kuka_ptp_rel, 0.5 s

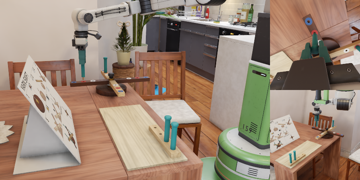R joints 74 81 -99 84 82 -80 30, 806 -376 177, 0 0 -100, -32 -95 0, 22. Torso joints 465. Base. Camera 1037 975 485, -34 -88 -32, -93 36 2

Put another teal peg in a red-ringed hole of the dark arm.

PTP_REL {A1 -2.33, A2 -1.03, A3 -0.54, A4 -3.84, A5 0.13, A6 -0.59, A7 -1.33}
GRIP(13.4)
